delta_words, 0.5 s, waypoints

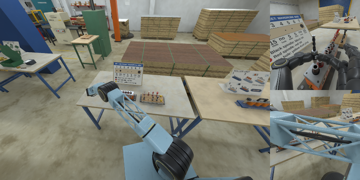R -235 753 792, 87 20 45, 44 13 -89, 11, tips 0 -19 157, 30 94 176, 0 16 160, -30 102 174. Camera 908, 0 71 71, 100 0 0

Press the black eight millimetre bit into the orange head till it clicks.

R left 3 down 15 near 1 tipaway 0 close 11t500512494m500475483r500506496
